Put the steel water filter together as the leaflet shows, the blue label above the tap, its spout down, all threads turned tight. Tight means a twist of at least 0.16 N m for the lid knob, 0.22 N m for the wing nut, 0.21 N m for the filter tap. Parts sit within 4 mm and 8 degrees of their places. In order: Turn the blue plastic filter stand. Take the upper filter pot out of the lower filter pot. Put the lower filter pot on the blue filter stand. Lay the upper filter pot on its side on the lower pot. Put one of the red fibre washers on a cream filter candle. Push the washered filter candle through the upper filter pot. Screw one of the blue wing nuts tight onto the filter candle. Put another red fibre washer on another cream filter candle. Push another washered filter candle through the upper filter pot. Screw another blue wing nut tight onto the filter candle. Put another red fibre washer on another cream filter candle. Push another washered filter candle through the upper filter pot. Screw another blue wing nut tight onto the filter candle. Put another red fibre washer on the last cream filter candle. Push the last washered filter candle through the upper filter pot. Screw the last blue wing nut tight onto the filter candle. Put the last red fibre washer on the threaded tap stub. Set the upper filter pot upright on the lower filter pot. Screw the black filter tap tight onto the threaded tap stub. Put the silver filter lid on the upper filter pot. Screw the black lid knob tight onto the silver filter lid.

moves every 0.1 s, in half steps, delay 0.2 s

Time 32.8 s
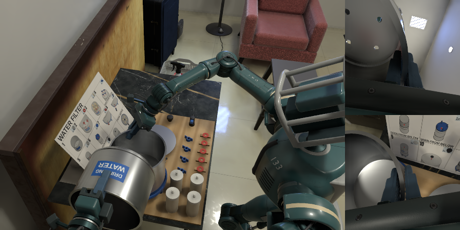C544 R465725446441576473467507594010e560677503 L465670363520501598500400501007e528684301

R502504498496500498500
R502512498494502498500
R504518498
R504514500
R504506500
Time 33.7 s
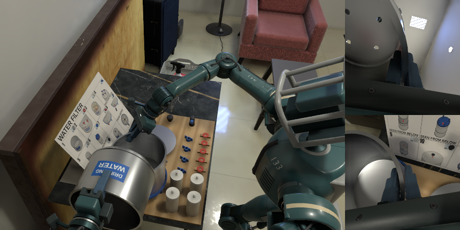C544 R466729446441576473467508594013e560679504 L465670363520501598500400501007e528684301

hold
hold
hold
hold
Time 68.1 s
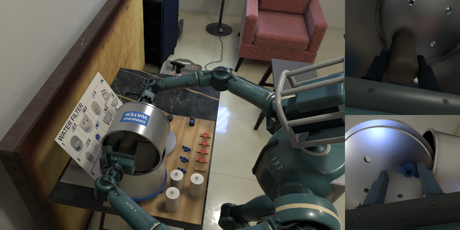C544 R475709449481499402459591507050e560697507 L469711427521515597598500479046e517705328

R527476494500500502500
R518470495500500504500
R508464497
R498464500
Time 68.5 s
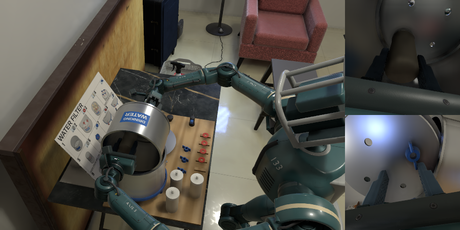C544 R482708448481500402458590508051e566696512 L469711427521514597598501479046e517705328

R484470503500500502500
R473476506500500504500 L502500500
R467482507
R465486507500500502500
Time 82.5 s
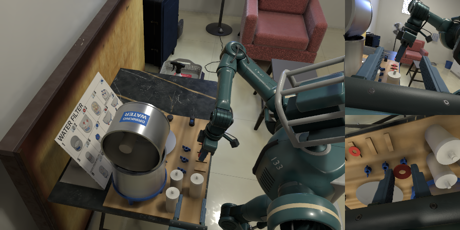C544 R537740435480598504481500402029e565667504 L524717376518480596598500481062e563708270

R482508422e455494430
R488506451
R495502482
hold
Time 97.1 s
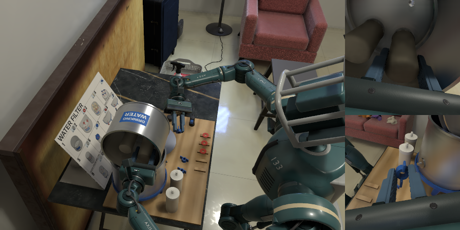C544 R515729460504529404404475489020e586701524 L485711418519509598598498481046e524708308

R442470475445534460500
R436476475449538462500
R438480477455536466500e500528494
R461490485472522478500
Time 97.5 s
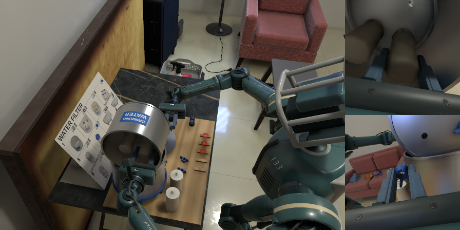C544 R504720455487486402401509512020e584710522 L485711418519509598598498481046e524708308

R487498493489510491500
hold
hold
hold
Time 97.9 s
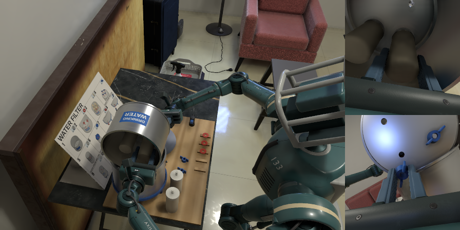C544 R496717452466469411408530525020e584714521 L485711418519509598598498481046e524708308

hold
L496500478
L491498457
L486498445
L488498447
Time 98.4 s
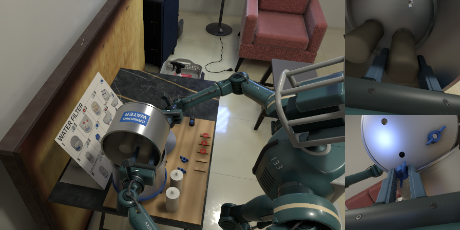C544 R496717452466469411408530525020e584714521 L485711417520509598598498481046e524708307

L488500447
L488500451
L492500469
hold
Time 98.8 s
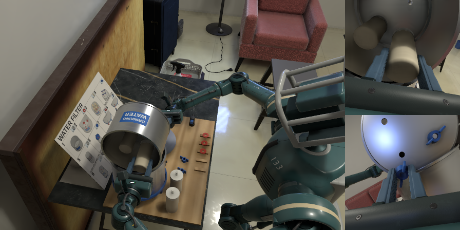C544 R496717452466469411408530525020e584714521 L483711405519509598598498481046e528708301

L502498500
hold
hold
hold
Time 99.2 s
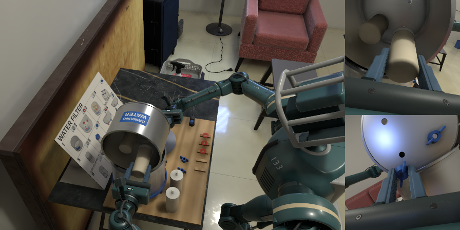C544 R496717451466469411408530525020e584714521 L482711401519509598598498481046e529709299

L503500516498500500500
L507500533496500502500
L509498543496500502500
L509500541496500502500
L509500541
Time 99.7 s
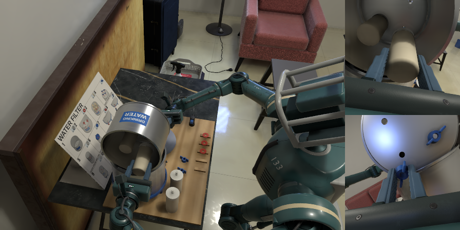C544 R496717451466469411408530525020e584714521 L483711405519510598598498481046e528708301

L509500539e488492519
L509498539e488494521
L509498537
L506498525
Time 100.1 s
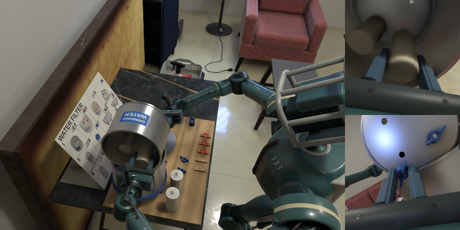C544 R496717451466469411408530525020e584714521 L484711414520512597598499480046e525707305

hold
hold
hold
R496494502512494497500 L502502500
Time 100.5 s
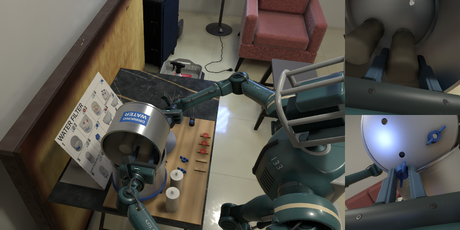C544 R496717451466469411408530525020e584714521 L485711419519512597598499481046e524707308

R494488504522488496500 L504502502
R492484505529486494500 L503502508
R494486504529488494500 L503500512
R492486505529488494500 L505500514
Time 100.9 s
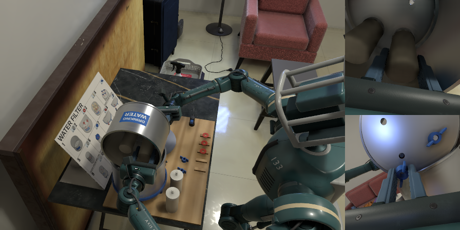C544 R495716452471480407407529523020e582710521 L486711419519512597598499481046e524707308

R494486506527488494500 L503498512
R496492504516492495500 L503498512
L503498512
L503500510
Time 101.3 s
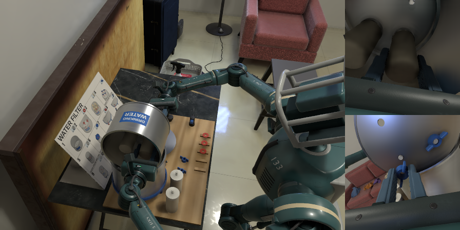C544 R493713453479499402406528520020e579702520 L486711422519512597598499481046e523707310

hold
hold
R495492482
R493488465
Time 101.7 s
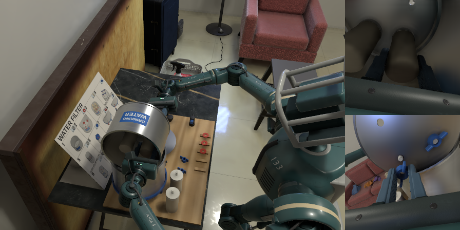C544 R493713453479500402406529520020e578701520 L487712423519512597598499481046e522707311

R491486461
R492492469
R496496476
R495498482500500498500
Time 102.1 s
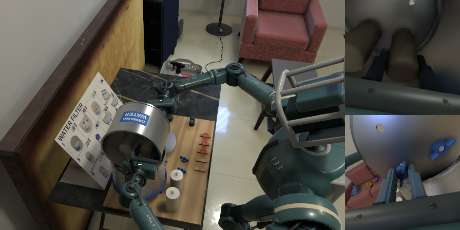C544 R492711447479500402406529520020e576701519 L487712423519512597598499481046e522707311

R497498492497500486500
R498496496494498471500e494482498
R498500496491498463500
R498504496491500461500
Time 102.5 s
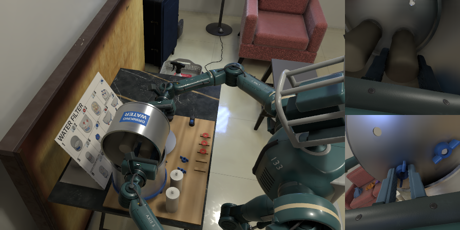C544 R491710444479501402409535520020e574700518 L486711423519512597598499481046e522707311

R502502496491500461500
R508500497491498463500
R506498502491498463500
R503498508491498465500
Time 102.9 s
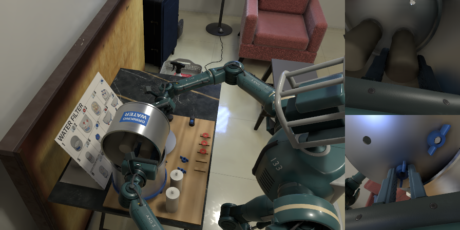C544 R491711444479501402422560517020e574698518 L487712423519513597598499481046e522708310

R501498508494498477500
R502500506
R502500506500500498500
hold
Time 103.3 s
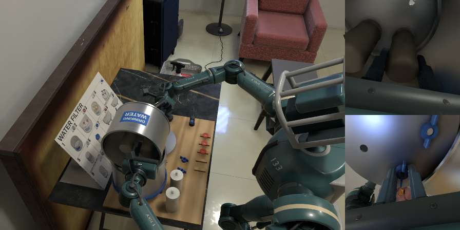C544 R491711445480500402435575513020e574697518 L487711424520512597598499480046e522708311

hold
R500500504494500473500
R500500500488500447500
R500500498485498437500e494480496 Le502500498
R500500498487498439520
